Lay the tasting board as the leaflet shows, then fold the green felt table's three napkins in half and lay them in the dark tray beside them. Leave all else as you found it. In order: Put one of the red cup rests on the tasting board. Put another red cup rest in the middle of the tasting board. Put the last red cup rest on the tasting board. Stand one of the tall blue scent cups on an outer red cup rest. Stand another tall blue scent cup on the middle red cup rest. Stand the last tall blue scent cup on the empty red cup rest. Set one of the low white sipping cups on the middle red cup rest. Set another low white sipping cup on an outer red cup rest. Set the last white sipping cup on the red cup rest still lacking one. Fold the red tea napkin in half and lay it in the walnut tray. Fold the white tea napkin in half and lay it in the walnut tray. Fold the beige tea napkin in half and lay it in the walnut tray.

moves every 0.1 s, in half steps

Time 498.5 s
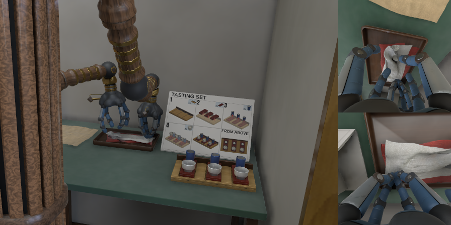C517 R484651640500600500443500582000t500492679i511500680m500507681r489499680e473565536 L441638634514599498428512568040t500530679i569500684m500470679r431500685e369565552

Li517500499r483500499
Li517500498r483500498
Li517500497r483500497
Lt500492500i512500497m500507500r490500497
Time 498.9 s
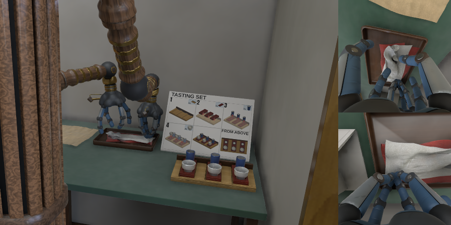C517 R484651640500600500443500582000t500492679i511500680m500507681r489499680e473565536 L441638634514599498428512568040t500530679i590500682m500470679r410500683e369565552

Li517500496r483500496
Li517500495m500506500r483500495
Li517500495r483500495
Li516500493r484500493
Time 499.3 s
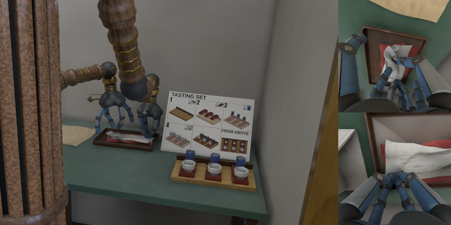C517 R484651640500600500443500582000t500492679i511500680m500507681r489499680e473565536 L441638634514599498428512568026t500522679i610500677m500477679r391500678e369565552

Li516500493r484500493
Li516500492r484500492
Li514500492r485500491
Lr490500494
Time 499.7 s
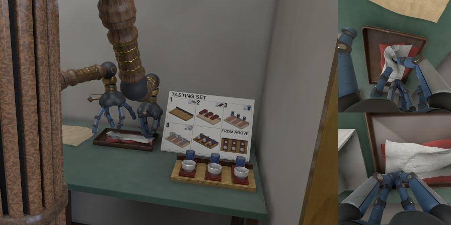C517 R484651640500600500443500582000t500492679i511500680m500507681r489499680e473565536 L441638634514599498428512568025t500522679i629500668m500477679r372500669e369565552

Li505500497
hold
hold
L500506497505498503500
